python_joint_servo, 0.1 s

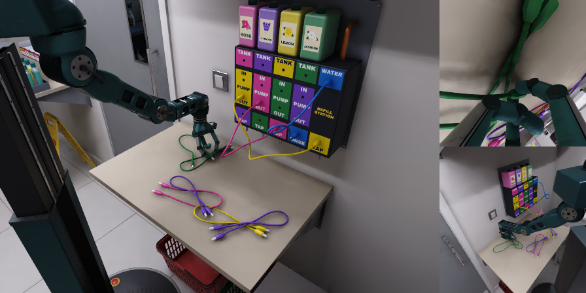R joints -46 41 41 3 -80 119, 456 284 922, 18 -57 -80, 23 -77 60, 23, tips 0 30 106, 11 7 149, -15 8 150. Torso joints 823. Base. Camera 338 -815 1713, 12 82 -56, 99 -16 -2
arm.servo_j([-0.800, 0.707, 0.724, 0.047, -1.393, 2.069])
arm.gripper.move(0.023)
arm.move_thumb(0.000, 0.030, 0.106)
arm.move_index(0.011, 0.007, 0.149)
arm.move_middle(-0.015, 0.008, 0.150)
torso.move(0.823)
base.move(0.000, 0.000, 0.000)

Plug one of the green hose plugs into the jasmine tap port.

arm.servo_j([-0.789, 0.565, 1.043, -0.023, -1.556, 1.968])
arm.gripper.move(0.008)
arm.move_thumb(0.000, 0.029, 0.106)
arm.move_index(-0.009, -0.006, 0.135)
arm.move_middle(0.007, -0.004, 0.136)
